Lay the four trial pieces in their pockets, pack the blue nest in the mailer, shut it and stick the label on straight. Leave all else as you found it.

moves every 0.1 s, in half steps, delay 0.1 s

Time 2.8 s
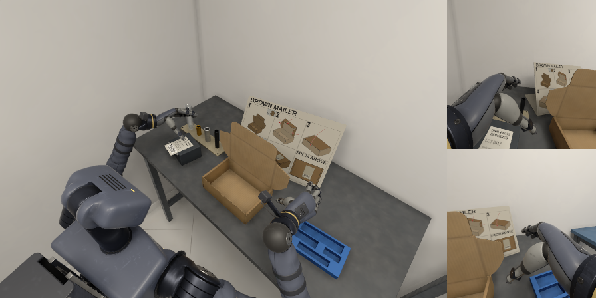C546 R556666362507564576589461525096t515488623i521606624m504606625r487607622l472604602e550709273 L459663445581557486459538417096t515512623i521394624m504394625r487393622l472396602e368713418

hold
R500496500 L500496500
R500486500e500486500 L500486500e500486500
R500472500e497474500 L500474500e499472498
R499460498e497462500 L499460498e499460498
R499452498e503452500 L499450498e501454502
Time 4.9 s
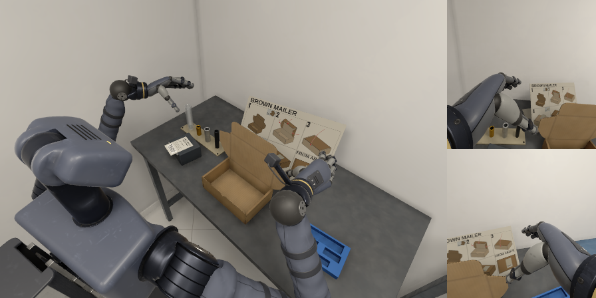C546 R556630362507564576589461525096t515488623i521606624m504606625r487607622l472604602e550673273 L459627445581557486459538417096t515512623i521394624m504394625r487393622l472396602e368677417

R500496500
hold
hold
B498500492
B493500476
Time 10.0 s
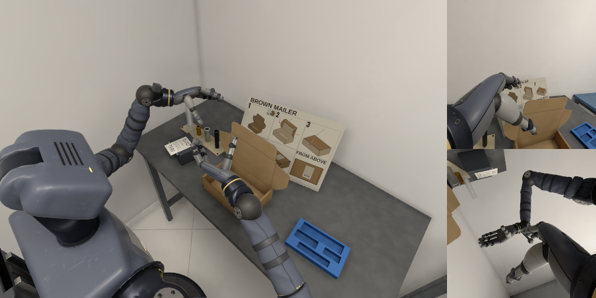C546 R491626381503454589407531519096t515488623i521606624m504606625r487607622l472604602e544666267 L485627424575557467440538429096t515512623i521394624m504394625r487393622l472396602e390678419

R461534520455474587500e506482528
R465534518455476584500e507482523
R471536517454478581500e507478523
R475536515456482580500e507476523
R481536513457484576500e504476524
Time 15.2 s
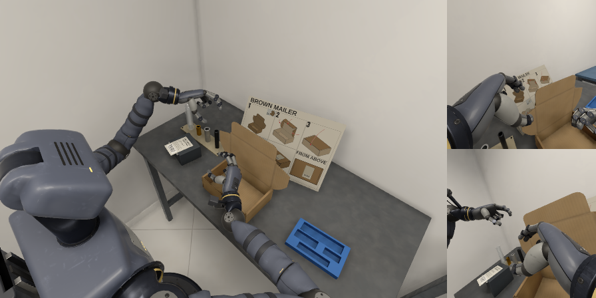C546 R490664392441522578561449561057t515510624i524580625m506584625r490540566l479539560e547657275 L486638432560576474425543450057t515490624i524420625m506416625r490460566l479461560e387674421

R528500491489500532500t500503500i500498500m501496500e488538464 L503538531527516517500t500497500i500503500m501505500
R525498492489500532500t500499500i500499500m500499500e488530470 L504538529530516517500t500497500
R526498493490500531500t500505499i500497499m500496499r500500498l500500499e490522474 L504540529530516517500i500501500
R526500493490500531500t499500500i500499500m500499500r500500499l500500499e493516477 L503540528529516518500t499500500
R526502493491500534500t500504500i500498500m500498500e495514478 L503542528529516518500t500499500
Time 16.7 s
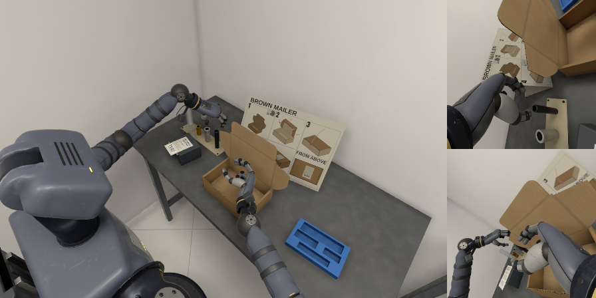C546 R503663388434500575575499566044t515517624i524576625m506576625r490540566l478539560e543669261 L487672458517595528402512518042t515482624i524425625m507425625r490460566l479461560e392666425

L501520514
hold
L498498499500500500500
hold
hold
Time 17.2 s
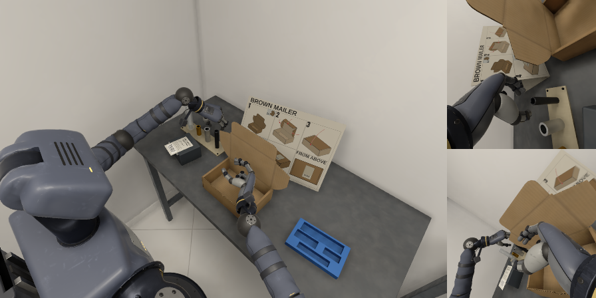C546 R503663388434500575575499566044t515517624i524576625m506576625r490540566l478539560e543669262 L487678463512591540404500527042t515482624i524425625m507425625r490460566l479461560e393666425

Re491518498
Re481538495
Re477544497
Re476542498
Re473542499 L500500500
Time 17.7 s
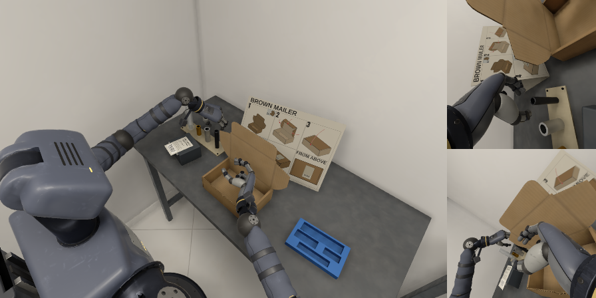C546 R503663388434500575575499566044t515517624i524576625m506576625r490540566l478539560e540675261 L487678462511591540404500527042t515482624i524425625m507425625r490460566l479461560e393666425

Re472542500
Re470542502
Re468544502
Re465544505
Re461546507
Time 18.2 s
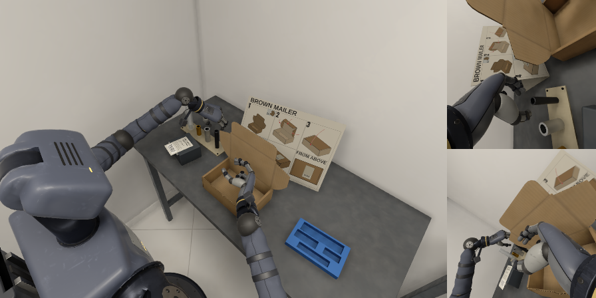C546 R503663388434500575575499566044t515517624i524576625m506576625r490540566l478539560e532686261 L487678462511591540404500527042t515482624i524425625m507425625r490460566l479461560e393666425

R499500502e456548510
Re449550512
Re442552517
Re438550519
Re457532514
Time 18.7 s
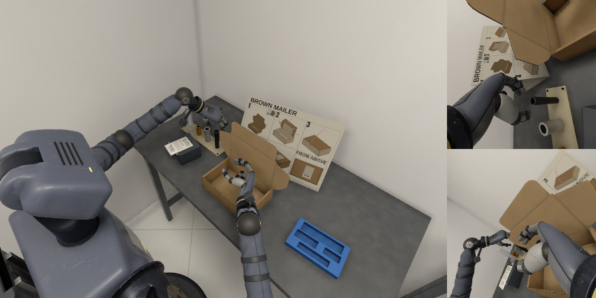C546 R503663388434500575575499566044t515517624i524576625m506576625r490540566l478539560e520699264 L487678462511591540404500527042t515482624i524425625m507425625r490460566l479461560e393666425

hold
hold
hold
L500522500t500498500i500501500m500501500
L500544500t500494499i500503499m499503499r500500499l500499499
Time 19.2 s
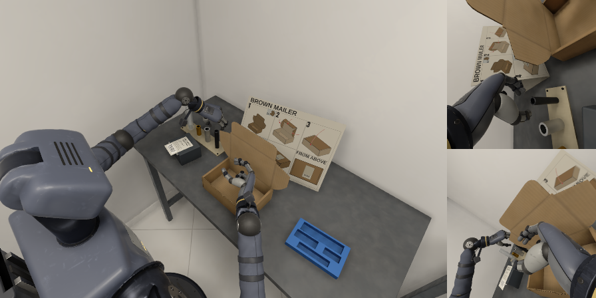C546 R503663388434500575575499566044t515517624i524576625m506576625r490540566l478539560e514703265 L487678462511591540404500527042t515482624i524425625m507425625r490460566l479461560e393666425

L500552500503500500500t500498500i500501500m500501500r500499500l500499500
L499548502t500495500i500503500m500503500r500500499l500500499
L500530500t500499500i500500501m500501500r500500501l500500501
L500510500t500495499i500503500m500503499r500500499l500500499
Lt500502500i499500500m500499500r500500501l500500501
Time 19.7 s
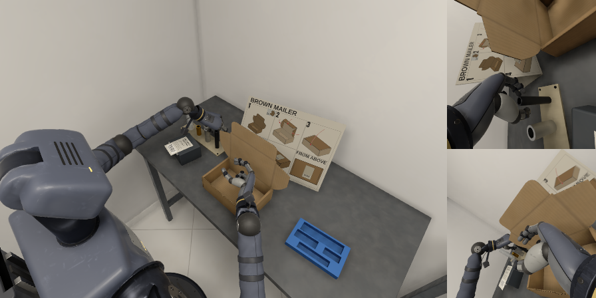C546 R503663388434500575575499566044t515517624i524576625m506576625r490540566l478539560e515703265 L487689463512590541404500527033t515476624i524428625m506428625r490460566l479461559e391671423

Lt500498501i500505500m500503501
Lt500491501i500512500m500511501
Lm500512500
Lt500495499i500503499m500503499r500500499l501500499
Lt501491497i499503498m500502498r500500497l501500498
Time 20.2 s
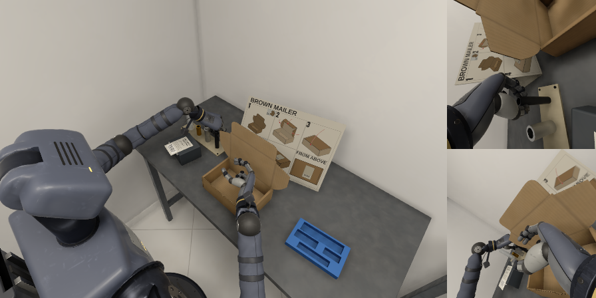C546 R503663388434500575575499566044t515517624i524576625m506576625r490540566l478539560e515703265 L487689463512590541404500527017t515470625i524438626m506438626r490460567l478461560e391671423

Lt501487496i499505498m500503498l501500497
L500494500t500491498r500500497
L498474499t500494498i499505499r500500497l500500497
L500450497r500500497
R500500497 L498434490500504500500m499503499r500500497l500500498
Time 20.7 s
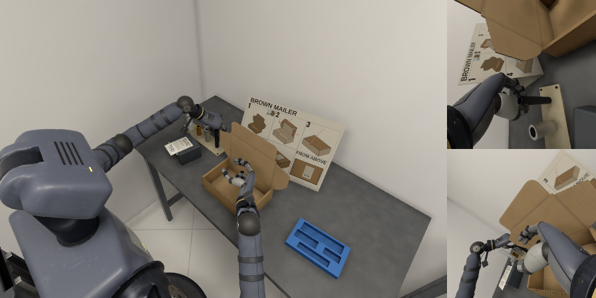C546 R503663388434500575575499566044t515517624i524576625m506576625r490540566l478539560e515703265 L487686463512590541404500527016t515468624i524437625m507437625r490460562l479461556e391670423

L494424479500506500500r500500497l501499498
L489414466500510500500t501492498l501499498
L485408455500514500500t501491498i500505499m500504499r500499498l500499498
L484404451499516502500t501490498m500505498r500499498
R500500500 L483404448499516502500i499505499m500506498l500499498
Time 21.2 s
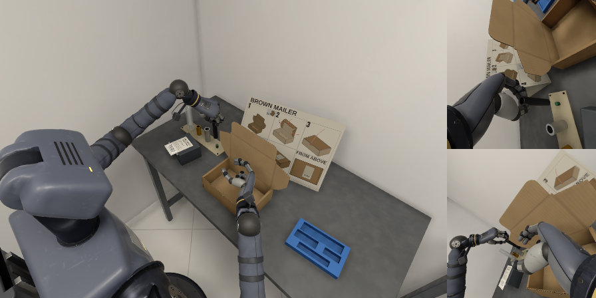C546 R503663388434500575575499566044t515517624i524576625m506576625r490540566l478539560e515703265 L485664454515590540406500535015t516468624i524438625m506437625r490460558l479459552e393662426

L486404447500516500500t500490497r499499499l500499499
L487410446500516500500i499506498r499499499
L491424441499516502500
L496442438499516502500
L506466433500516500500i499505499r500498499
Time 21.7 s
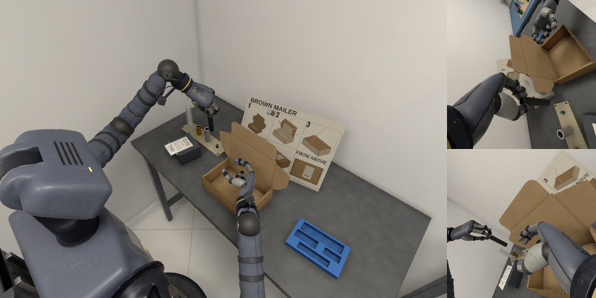C546 R503663388434500575575499566044t515517624i524576625m506576625r490540566l478539560e515703265 L482641439521590538413500549014t515468624i524439625m506437625r490458557l478458551e396651429

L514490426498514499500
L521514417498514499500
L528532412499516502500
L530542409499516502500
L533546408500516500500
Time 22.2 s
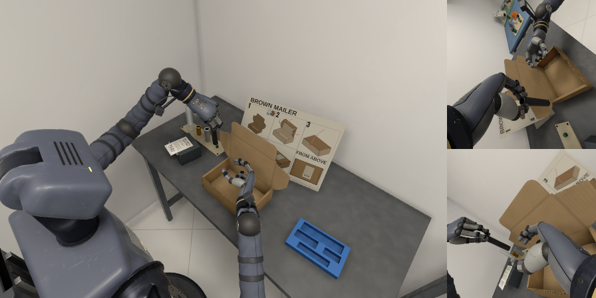C546 R503663388434500575575499566044t515517624i524576625m506576625r490540566l478539560e515703265 L486641420525590534420500560014t515468624i524439626m506437625r490457556l478458551e402653427

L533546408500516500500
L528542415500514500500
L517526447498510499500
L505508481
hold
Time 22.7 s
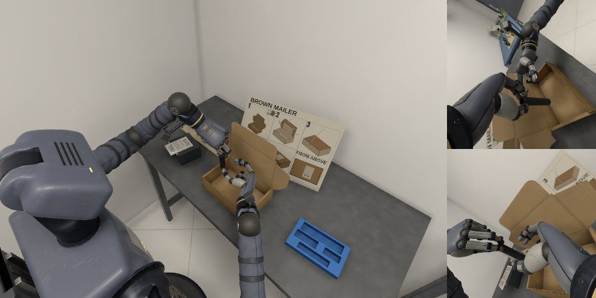C546 R503663388434500575575499566044t515517624i524576625m506576625r490540566l478539560e515703265 L494653398530590531428500570014t515468624i524439626m506437625r490457556l478458551e410660424

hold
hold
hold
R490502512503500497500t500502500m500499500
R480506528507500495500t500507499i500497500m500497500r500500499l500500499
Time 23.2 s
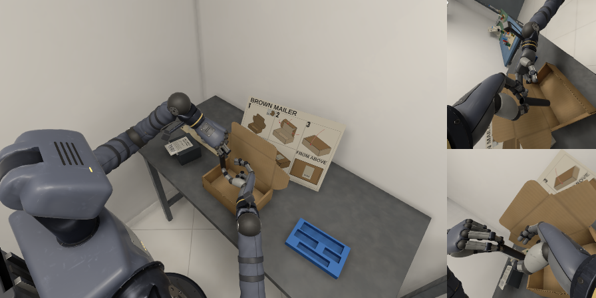C546 R503663388434500575575499566044t515517624i524576625m506576625r490540566l478539560e515703265 L494653398530591530428500570014t515468624i524439626m506437625r490457556l478458551e410660424

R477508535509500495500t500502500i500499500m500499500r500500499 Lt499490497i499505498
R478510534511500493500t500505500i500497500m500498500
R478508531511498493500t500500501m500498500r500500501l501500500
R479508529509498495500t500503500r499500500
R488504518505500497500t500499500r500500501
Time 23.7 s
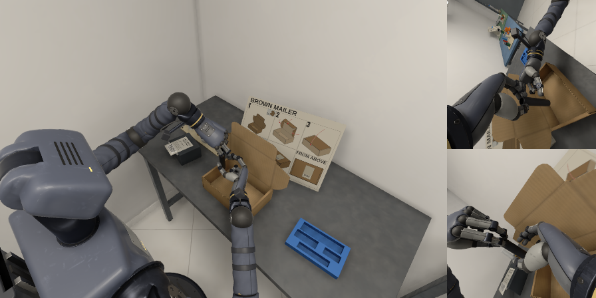C546 R497666397433497574574489566036t515522625i524573625m506573625r490540566l479539559e511706273 L493653398530591530428500570014t515468624i524439625m506437625r490457556l478458551e410660424

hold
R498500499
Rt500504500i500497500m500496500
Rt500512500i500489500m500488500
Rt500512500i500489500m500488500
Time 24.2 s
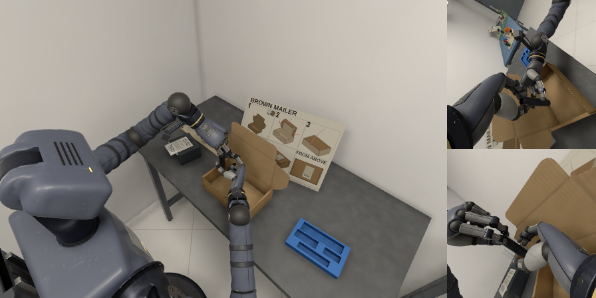C546 R496666399434496575574487566031t515524625i524570625m506570625r490540566l479539559e509706275 L493653398530591530428500570014t515468624i524439625m506437625r490457556l478458551e410660424

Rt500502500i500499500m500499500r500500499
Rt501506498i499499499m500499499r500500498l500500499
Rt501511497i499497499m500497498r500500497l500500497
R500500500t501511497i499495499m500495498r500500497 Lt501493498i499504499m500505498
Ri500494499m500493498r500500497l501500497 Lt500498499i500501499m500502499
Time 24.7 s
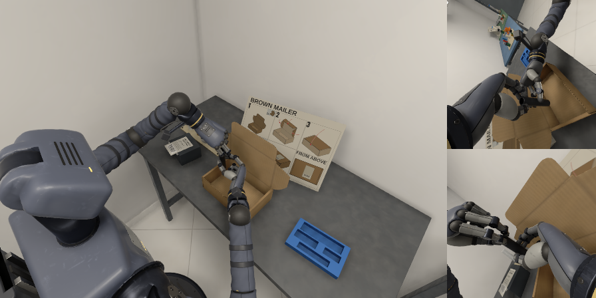C546 R496666399434496575574487566018t515532624i523565625m506564625r490540564l479539557e509706275 L493653398530591530428500570014t514468624i524439625m506437625r490457556l478458551e409660424

Rt501510497r500500497 Lt500501500i500499500m500499500
Rr500500497l501501498 Lt500502500i500498500m500497500
Rr500500497l500500498 Lt500502500i500496500m500496500
Lt500504500i500496500m500496500
Rt501511497r500501497l500500498 Lt500508500i500492500m500493500r500502503l500501501
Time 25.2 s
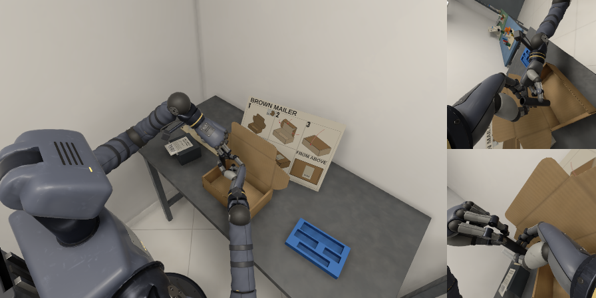C546 R496666399434497575574487566017t515531624i524563625m507563625r491540560l479540554e509706275 L493652398530590530428500570021t514471624i524436625m506434625r490457556l478458551e410660424

Li500493500r500501503l501502505
Lt501505500r500502506l500501504
Rr499501499l500501499 Lr500501504l500501502
L500496500l500500502
L499468502r500500502
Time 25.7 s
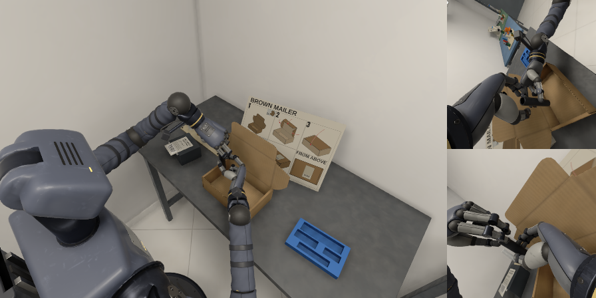C546 R496666399434497575574487566017t515531624i524563625m507563625r490541557l479540552e509706275 L493652398530591530428500570036t515479624i524428625m506427625r490459562l478460555e410660424

R505500494498500499500r500501499l500501499 L495444506500498500500t500504500i500495500m500496500r500500502
R531502471488500490500 L480472530500490500500t500507500i500493500m500493500r500500502l500500502
R560502445478500480500 L465518556500484500500r500500502
R574502434475498474500 L455546571500482500500r500500502
R574504434472498474500 L453554577500480500500l501500501
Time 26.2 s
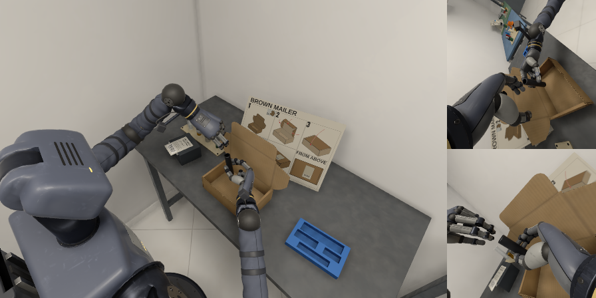C546 R505667391434511574573487567017t515531624i524563625m507563625r490542556l478542551e518701268 L488649407527591533423500564049t515485624i524422625m506421626r490459565l478460558e406657425

R574506434472498474500 L454556579500478500500
R573504433473498476500 L458554577502480501500l501501501
R574506434473498476500 L466550580502480501500
R573510436472498474500 L473550587500480500500
R572514437472498474500 L481548590500480500500
